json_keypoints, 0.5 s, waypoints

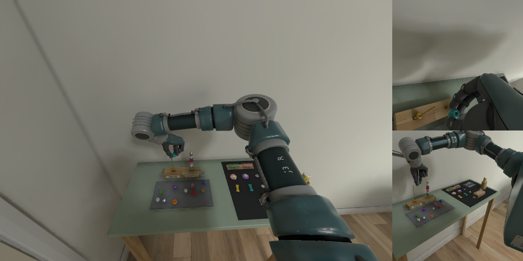R 587 -110 171, -1 -1 -100, 43 -90 0, 11, tips 16 34 125, 23 60 125, 6 60 125, -10 42 59, -22 41 54. Base. Camera 137 -36 572, 79 -32 -53, -38 -93 0
{"arm": {"points": [588.0, -109.5, 291.0, 580.5, -96.4, 171.0, 593.8, -124.5, 171.1], "thumb": [15.6, 33.9, 124.8], "index": [23.3, 60.3, 125.0], "middle": [6.4, 59.7, 125.5], "ring": [-10.0, 42.2, 59.1], "little": [-21.7, 40.6, 54.0]}, "base": [0.0, 0.0, 0.000]}

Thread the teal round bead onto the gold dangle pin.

{"arm": {"points": [610.8, -102.5, 293.3, 606.5, -93.8, 173.3, 615.2, -111.8, 173.3], "thumb": [16.6, 41.9, 122.8], "index": [23.1, 58.0, 124.8], "middle": [6.4, 55.2, 123.5], "ring": [-10.0, 42.3, 58.5], "little": [-21.3, 41.6, 52.4]}, "base": [-0.1, 0.1, 0.000]}
